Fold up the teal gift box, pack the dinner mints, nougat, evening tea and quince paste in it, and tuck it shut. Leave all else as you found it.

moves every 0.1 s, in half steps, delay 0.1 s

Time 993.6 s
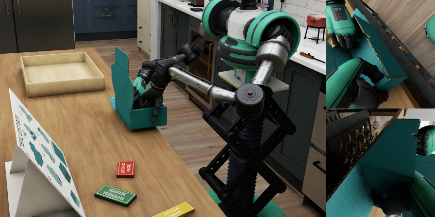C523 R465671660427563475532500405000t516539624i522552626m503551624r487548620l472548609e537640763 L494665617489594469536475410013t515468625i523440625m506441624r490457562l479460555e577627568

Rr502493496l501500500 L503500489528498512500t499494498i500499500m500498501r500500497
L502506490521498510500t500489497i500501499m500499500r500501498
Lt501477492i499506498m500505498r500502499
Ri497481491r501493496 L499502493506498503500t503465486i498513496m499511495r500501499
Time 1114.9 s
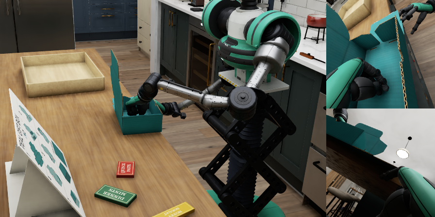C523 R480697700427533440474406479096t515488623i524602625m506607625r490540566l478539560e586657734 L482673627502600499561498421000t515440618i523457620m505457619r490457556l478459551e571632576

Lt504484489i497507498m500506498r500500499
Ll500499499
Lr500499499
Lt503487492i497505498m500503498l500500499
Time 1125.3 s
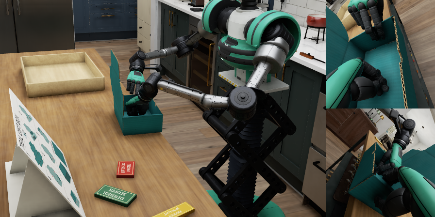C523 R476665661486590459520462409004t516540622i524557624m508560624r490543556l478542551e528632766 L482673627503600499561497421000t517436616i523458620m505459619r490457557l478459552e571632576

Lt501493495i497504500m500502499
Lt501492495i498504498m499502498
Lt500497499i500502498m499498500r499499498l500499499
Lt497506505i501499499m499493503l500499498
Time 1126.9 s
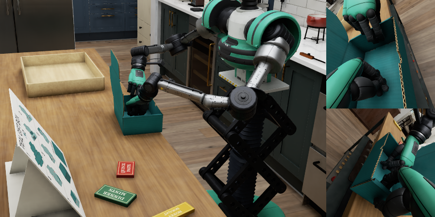C523 R477666660477597491521496402005t516537623i523557624m506558623r490543556l478542551e519628760 L482673627503600499561498421000t516435616i522457621m505460618r490457557l478458552e571632576

R497530500 Lt502494496
R496534501 Lt501498500i499504498m499498501r500499498l500500499
R497538503t502515494i499494498m500495499 Lt501502503i501504498m499495502l500499498
R496544504 Lt501509506i503499499m499492503r500499498
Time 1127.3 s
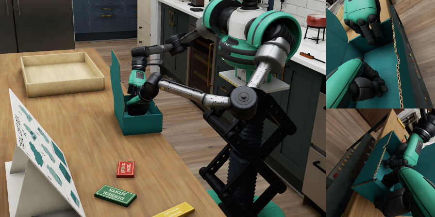C523 R477667660476597493521498402004t515537623i523556624m506557622r490544555l478542550e519628759 L482673627502600499561498421000t514436616i522457622m505461618r490457556l478458551e571632576

R497548506 Lt500516508i503494501m499489505r499499498l500499498
R496548507 Lt499517507r499500500l500500501
Lt498516507i503494502m500491504r500501503l501501503
Lt499514506i502496502m500494503r500502505l501502505
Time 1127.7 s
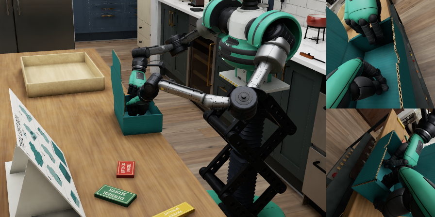C523 R476667660475596492521498402004t515536623i522555623m506556622r490544554l478542550e519628759 L482673627502600499561498421000t515437618i523456620m504455620r489456555l478458550e571632576

Lt500505502i500500501m500499501r500502505l501502504
Lt501496497i499504500m500504499r500501502l501501502
Lt501500499i499502501m500502500l501500500
Lt500507503i500498502m501497502r500500499
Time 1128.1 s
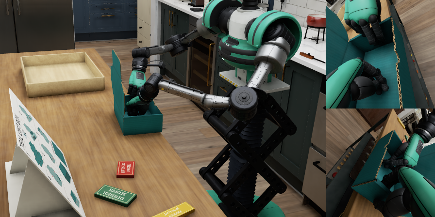C523 R476667660474596493521498402004t515536623i522555623m506556622r490544554l478542550e519629759 L482673627502600499561498421000t515436617i523458620m504457620r490459560l479460554e571632576

Lt504489491i497505498m500505496r500499498l500499498
R496544507501502493500t502518494i500495499 L499508496t503491493i498505498m500504497r500499497
R496538507499500493500 L499500496500498497500t502494495i498505499m500503499l500499498
R494528508494500491500 L500486494500496497500t500497498i497503500m500501501r500499498
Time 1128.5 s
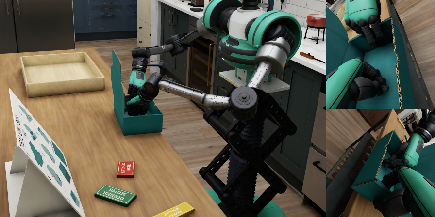C523 R476667660474596492521498402004t515536623i523555623m506556622r490544554l478542550e519629759 L483673627502600499561498421000t518436616i523457621m506458619r490458558l478459553e571632576

R493516507490498490500 L500468492499494499500t498502502i498502499m499497502r500499498l500499498
R493508504489498491500 L499448490500494500500t497511507i499499499m499492504r500499498
R491502503492500494500 L500432492500496500500t497517508i502497499m499489504
R494500500494500494500 L503426492500496500500t498522508i503493500m499487504
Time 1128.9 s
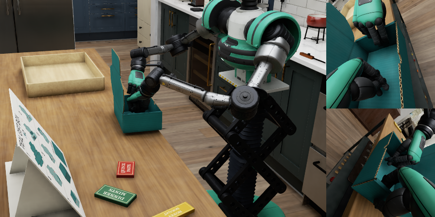C523 R476667660478597485523491403004t515537623i523556624m507557623r490544555l478542551e521629761 L483665625503600499564497423000t515437618i524454623m505457620r490457555l478458550e571629573

Ri498493497m499494498 L506424492501494499500t497532509i504478503m500473506r500501502l500501501
R497502500499498499500 L511436489501488499500t496548508i503466503m499465505r500504507l501502505
R490502498500496500500 L520456480501478501500t496550505i502464501m498464502r500503510l501502506
R482502496500494500500 L527474473501472501500t500530500i499477499m501477499
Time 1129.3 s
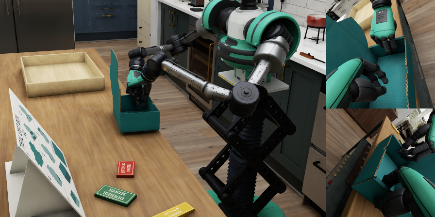C523 R475667660480597484524489404004t515537623i523557625m506557624r490544555l478542551e520629760 L485650623503600499570498429034t512475628i528426625m504425626r490460560l478460553e573625569

R473502493500490500500 L530484471503468500500t501514498i498489499m502489499
R469502491499486499500 L529486469504468501500i497497500m502497500l500500502e546490469
R466502491499486499500 L530488471503468503500t501502499r500500501
R466500491500486500500 L526488475501472501500l500500502
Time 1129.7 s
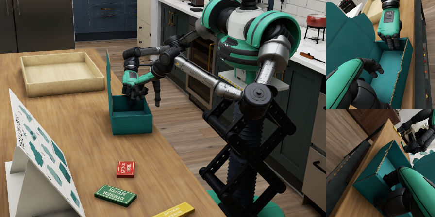C523 R469667658481597482532488406004t516537623i523557625m506556623r490544556l478542551e517629754 L492646616501600502585500447071t513496626i526410624m505410625r490460566l478460557e583624563

R466500491500486500500t500515494i499491496 L517492483500480500500t501500499
R473500493500488500500 L510496490500490500500i499500501m501501500
R480502494500492500500t499515494 Lt501500499l500501501
R490500496t500507498i499496499m500497499
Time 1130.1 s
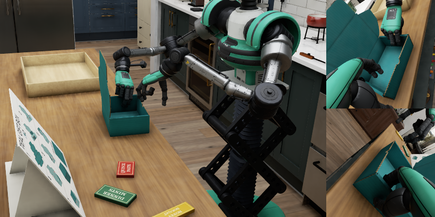C523 R463667657483597480540489409004t516537623i523557625m506556624r490544556l478542551e513628748 L495644613500600503591502458071t514496625i524410625m506410625r490460566l478460559e587623561

R496496499t501500500i500500501m500501500
Rt500499500i500501500
R500496500t500498500i500501500m500502500 Ll501500500
R500486500503498497500t500498500i500502500m500502500
